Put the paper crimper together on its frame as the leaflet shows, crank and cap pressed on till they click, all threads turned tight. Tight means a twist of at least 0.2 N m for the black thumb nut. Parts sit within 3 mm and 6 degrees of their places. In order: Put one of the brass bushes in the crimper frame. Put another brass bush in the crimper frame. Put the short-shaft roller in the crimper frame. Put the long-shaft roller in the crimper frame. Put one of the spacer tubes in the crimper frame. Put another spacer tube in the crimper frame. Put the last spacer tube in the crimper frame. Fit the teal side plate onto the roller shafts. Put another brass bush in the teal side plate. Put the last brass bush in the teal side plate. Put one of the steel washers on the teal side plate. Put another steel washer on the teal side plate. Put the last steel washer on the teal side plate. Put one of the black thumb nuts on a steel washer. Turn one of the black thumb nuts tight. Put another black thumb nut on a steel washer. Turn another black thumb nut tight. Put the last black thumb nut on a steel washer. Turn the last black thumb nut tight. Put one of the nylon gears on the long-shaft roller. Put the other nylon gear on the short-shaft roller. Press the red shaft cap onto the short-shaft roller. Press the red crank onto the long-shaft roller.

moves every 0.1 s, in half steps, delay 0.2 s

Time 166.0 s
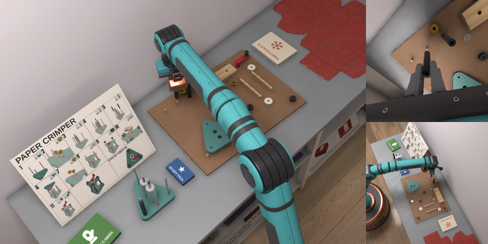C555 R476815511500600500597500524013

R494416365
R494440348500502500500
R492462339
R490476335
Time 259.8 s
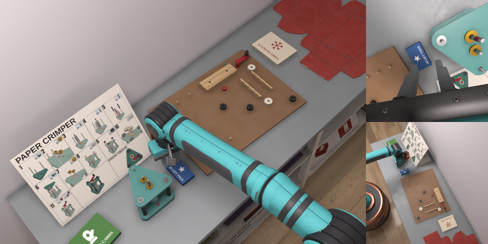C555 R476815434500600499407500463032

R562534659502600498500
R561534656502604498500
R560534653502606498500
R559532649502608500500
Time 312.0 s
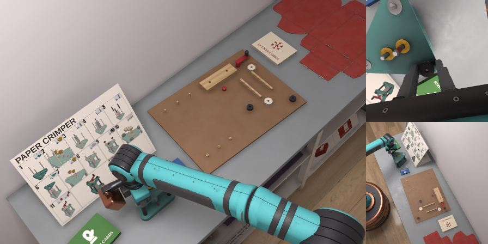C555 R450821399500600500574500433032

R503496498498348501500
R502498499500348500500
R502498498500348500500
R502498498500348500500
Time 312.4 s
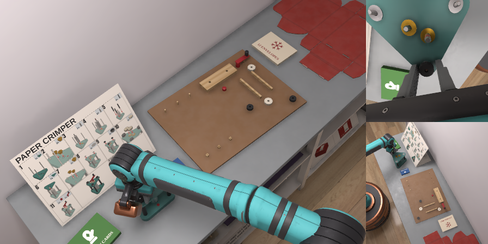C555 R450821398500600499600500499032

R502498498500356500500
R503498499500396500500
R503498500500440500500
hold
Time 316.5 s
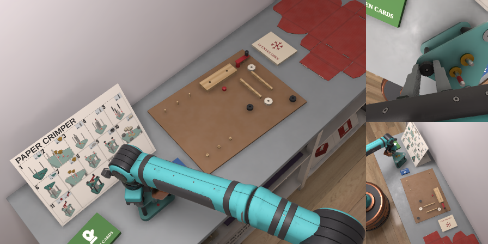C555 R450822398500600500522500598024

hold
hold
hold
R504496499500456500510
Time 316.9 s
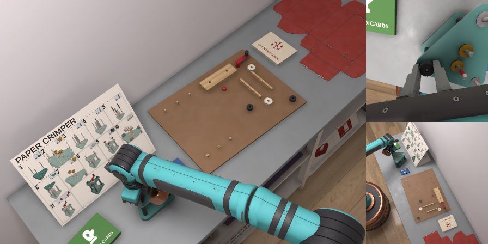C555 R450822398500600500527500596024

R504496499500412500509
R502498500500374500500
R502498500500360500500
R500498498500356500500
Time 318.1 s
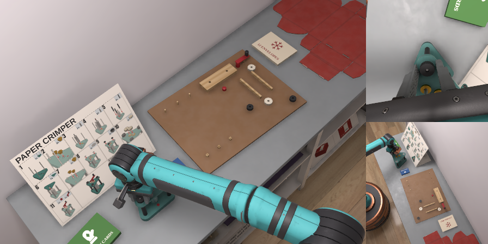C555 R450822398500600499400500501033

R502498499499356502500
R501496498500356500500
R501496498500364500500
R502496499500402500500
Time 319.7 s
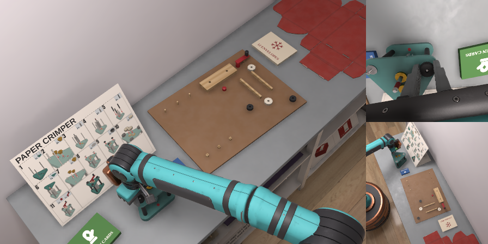C555 R450822398500600499424499435024

R504498502501634498500
R504498501500614498500
R504498500500594498500
R504498500502578498500
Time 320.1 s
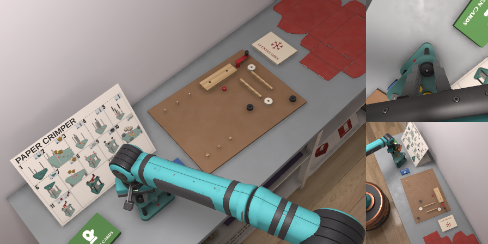C555 R450822398499600499400499504024

R504498499501570498500
R504498499501568497500
R504498498499564498500
R502498499500498500500
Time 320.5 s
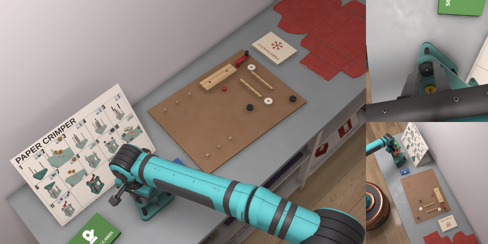C555 R450822398500600500412500547023

hold
hold
hold
hold
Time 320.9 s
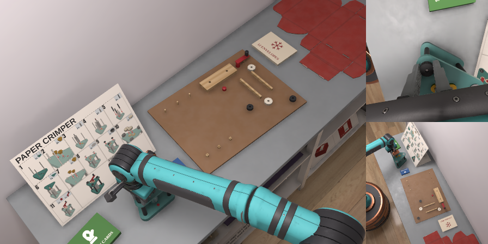C555 R450822398500600500415500553023

R502498499500514500500
R502498499500526500500
R502498499500528500500
hold
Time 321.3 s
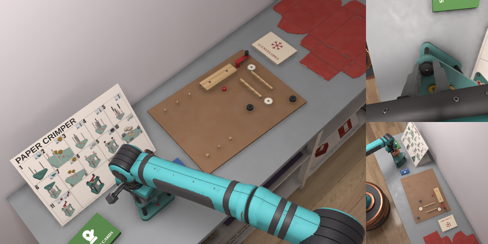C555 R450822398500600500415500553023

hold
hold
hold
R502498499500504500510
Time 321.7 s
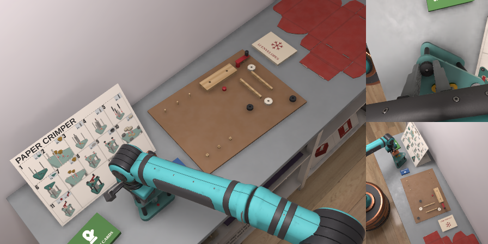C555 R450822398500600500420500560023

hold
hold
R504496499
hold
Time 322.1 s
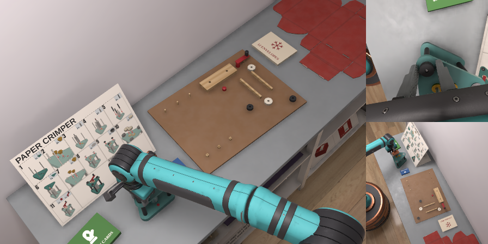C555 R450822398500600499421500562033

hold
hold
R502478499
R503454500
R511422507
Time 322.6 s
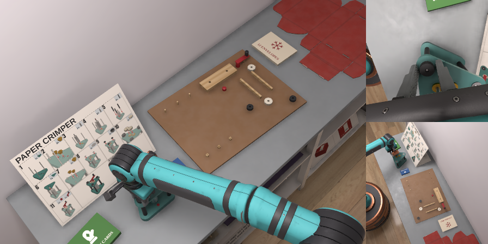C555 R450821398500600499421500562033

R522402521501498502505
R546404548501488502500
R571420577500478500500
R592456601500466500500
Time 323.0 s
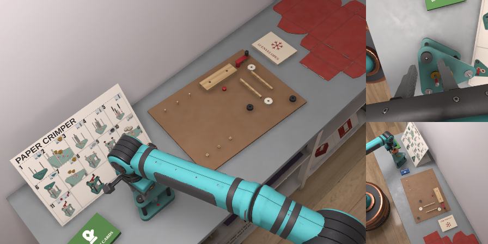C555 R452808401499600500421500561038

R603490613500458500500
R608518619500450500500
R609534620502444499500
R608544619502440499500
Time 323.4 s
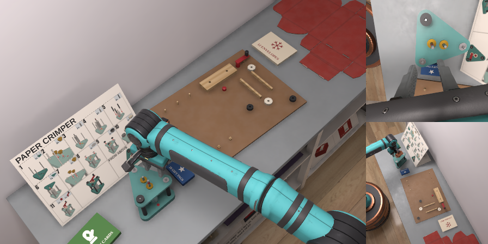C555 R467804418499600499410500543038

R608546619502436499500
R607548619502432499500
R607550619502430500500
R609550617504428500500
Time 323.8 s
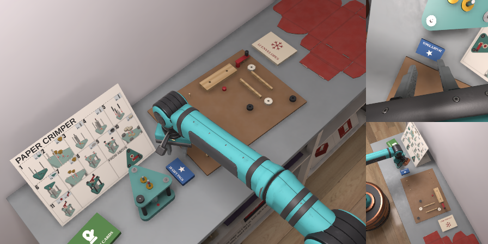C555 R484811437499600499401499510038

R609548619504428500500
R608548618502426498500
R607548619502426498500
R607550618502428499500
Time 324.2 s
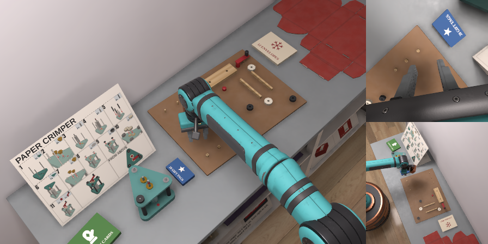C555 R500819456499600499404499471038

R607550618502430501500
R606550619503434499500
R607550620503436499500
R606548620503440500500
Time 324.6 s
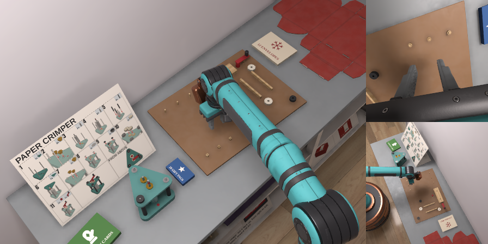C555 R517827475499600499422499437038

R605548616501444499500
R599546610502452499500
R589542599502460499500
R574534581502470499500
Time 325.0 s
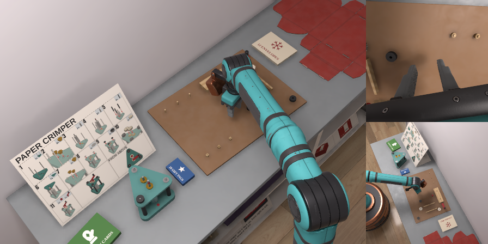C555 R533835494499600500446499416038

R556526562502480499500
R535516538502488499500
hold
hold
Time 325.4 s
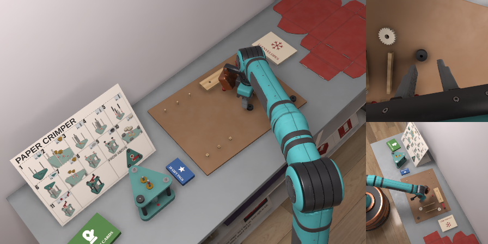C555 R544840506499600500458500409038

hold
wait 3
R497498499
R497498497
hold
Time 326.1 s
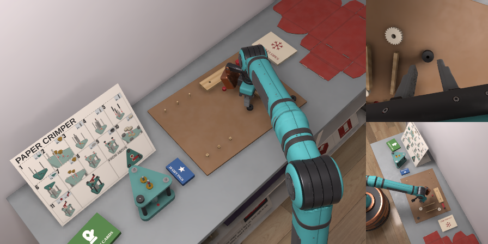C555 R544840506499600500459500409038

hold
R499496498
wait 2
R506512493
R510526489
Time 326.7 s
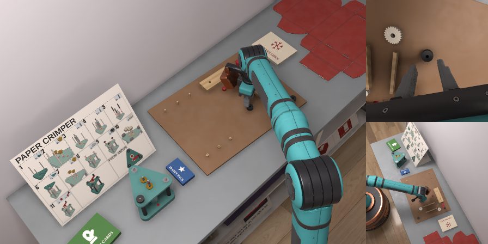C555 R544840506499600500459500409038

R510542489
R507546492
R504544494
R502534495
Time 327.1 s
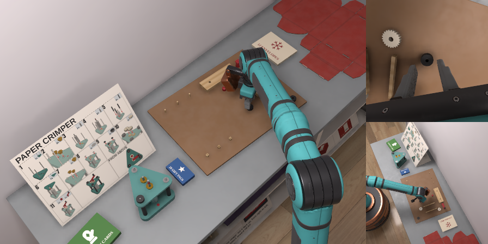C555 R545844505499600500459500409038

R501518497
hold
hold
R499498498499500498483
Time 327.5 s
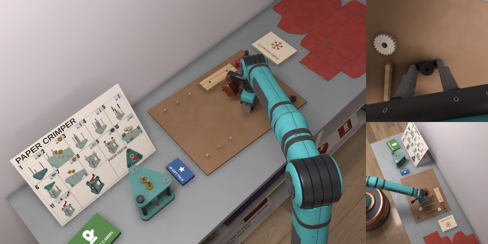C555 R545850505499600500459500409038

hold
hold
hold
hold
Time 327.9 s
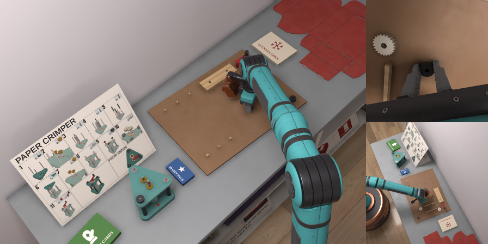C555 R545850505500600500459500409024

hold
R488490483500494500509
R474482466501484502500
R452472442501470502500
R437462422500456500500
R419454404500438500500
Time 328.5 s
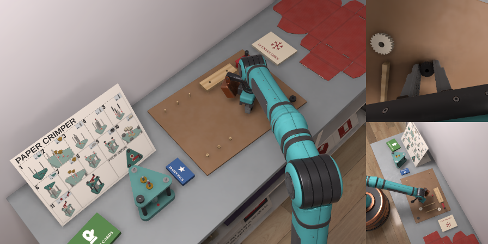C555 R543849502500600500463500407024

R411448391500422500500
R407446387500410500500
R406448387500404500500
R409448389498400500500
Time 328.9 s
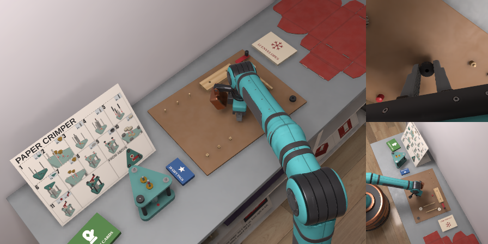C555 R529841485500600501503501400024

R414450393498398502500
R417450397497398501500
R419454400497398501500
R419454401499398502500
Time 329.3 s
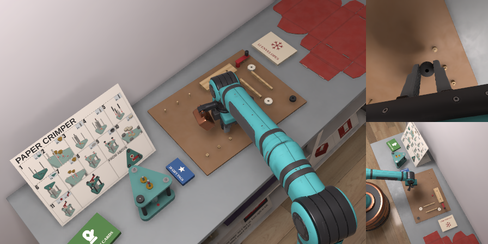C555 R515833468500600501555500417024

R419454402499398501500
R418452401498398501500
R417452399500398500500
R414450396500398500500
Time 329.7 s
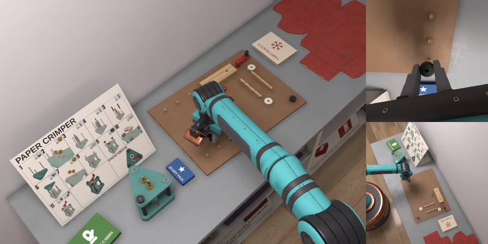C555 R502826453500600500591500459024

R410450393498398501500
R407446388498400500500
R406446384498404500500
R408448389498416500500
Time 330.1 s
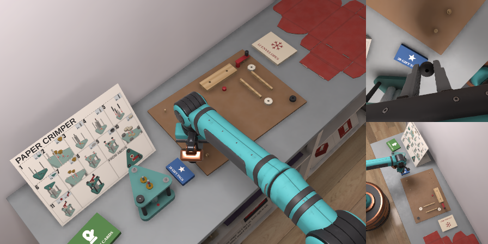C555 R490820438500600501600500507024

R418452397499430502500
R433460416499448502500
R448468435499464502500
R467480458499478502500
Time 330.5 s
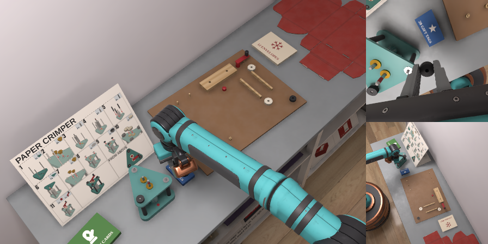C555 R476812421500600501587499550024

R483488479
hold
hold
hold
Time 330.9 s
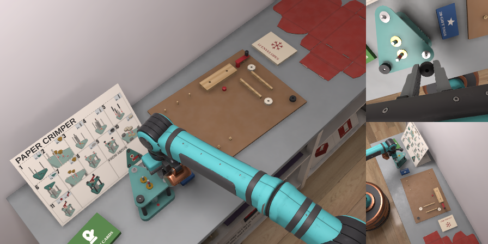C555 R470809415500600500580500561024

hold
hold
R503498500
R504498501
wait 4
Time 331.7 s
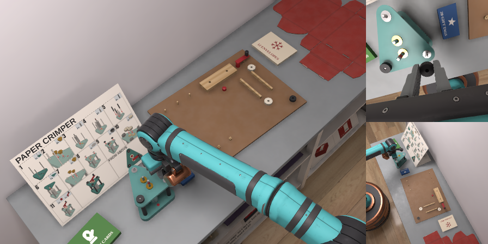C555 R470809415500600500580500561024

R501500498500500500507
R500504500
R499508502
R499510504
R499510504
R500512503
